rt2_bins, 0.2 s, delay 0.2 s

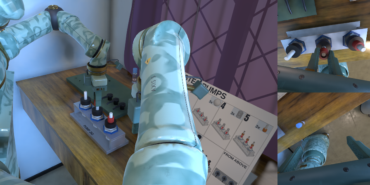R 441 -234 283, 0 0 -100, 0 -100 0, 110. L 440 185 136, 0 0 -100, -6 -100 0, 21. Base. Camera 259 -546 614, 37 78 -50, 92 -39 8

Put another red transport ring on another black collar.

0 128 128 128 128 128 128 0 129 128 124 128 128 128 255 128 128 128
